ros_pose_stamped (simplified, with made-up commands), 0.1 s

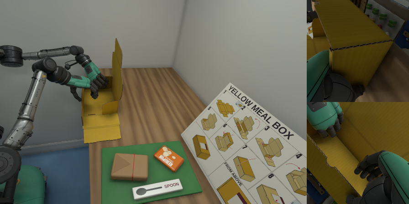R 523 58 874, 13 4 -99, 96 25 14, 43, tips 16 21 124, 21 79 125, 4 79 125, -12 80 122, -27 81 109. L 630 229 824, 68 7 -73, 8 98 16, 4, tips 12 -39 123, 21 -58 124, 5 -58 124, -13 -57 121, -27 -58 109. Base. Camera 500 -640 1350, 39 72 -58, 91 -39 13
right_pose: {position: {x: 0.5230, y: 0.0580, z: 0.8737}, orientation: {x: 0.612, y: 0.788, z: 0.058, w: 0.040}}
right_gripper: {position: 0.0430}
right_thumb: {thumb_x: 0.0158, thumb_y: 0.0211, thumb_z: 0.1240}
right_index: {index_x: 0.0213, index_y: 0.0793, index_z: 0.1253}
right_middle: {middle_x: 0.0043, middle_y: 0.0787, middle_z: 0.1248}
right_ring: {ring_x: -0.0122, ring_y: 0.0798, ring_z: 0.1218}
right_little: {little_x: -0.0274, little_y: 0.0814, little_z: 0.1089}
left_pose: {position: {x: 0.6302, y: 0.2295, z: 0.8241}, orientation: {x: 0.066, y: 0.928, z: 0.062, w: 0.361}}
left_gripper: {position: 0.0039}
left_thumb: {thumb_x: 0.0124, thumb_y: -0.0392, thumb_z: 0.1229}
left_index: {index_x: 0.0207, index_y: -0.0583, index_z: 0.1238}
left_middle: {middle_x: 0.0046, middle_y: -0.0578, middle_z: 0.1238}
left_ring: {ring_x: -0.0126, ring_y: -0.0566, ring_z: 0.1206}
left_little: {little_x: -0.0274, little_y: -0.0576, little_z: 0.1092}
base: {forward: 0.0000, left: 0.0000, turn_left: 0.000}

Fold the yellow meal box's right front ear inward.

right_pose: {position: {x: 0.5148, y: 0.0084, z: 0.8684}, orientation: {x: 0.646, y: 0.761, z: 0.051, w: 0.035}}
right_gripper: {position: 0.0440}
right_thumb: {thumb_x: 0.0148, thumb_y: 0.0191, thumb_z: 0.1240}
right_index: {index_x: 0.0213, index_y: 0.0795, index_z: 0.1252}
right_middle: {middle_x: 0.0044, middle_y: 0.0789, middle_z: 0.1248}
right_ring: {ring_x: -0.0122, ring_y: 0.0799, ring_z: 0.1218}
right_little: {little_x: -0.0270, little_y: 0.0808, little_z: 0.1093}
left_pose: {position: {x: 0.6303, y: 0.2286, z: 0.8050}, orientation: {x: 0.072, y: 0.929, z: 0.066, w: 0.357}}
left_gripper: {position: 0.0000}
left_thumb: {thumb_x: 0.0190, thumb_y: -0.0683, thumb_z: 0.1086}
left_index: {index_x: 0.0200, index_y: -0.0457, index_z: 0.1192}
left_middle: {middle_x: 0.0042, middle_y: -0.0523, middle_z: 0.1215}
left_ring: {ring_x: -0.0124, ring_y: -0.0548, ring_z: 0.1199}
left_little: {little_x: -0.0273, little_y: -0.0575, little_z: 0.1086}
base: {forward: -0.0002, left: -0.0001, turn_left: 0.000}
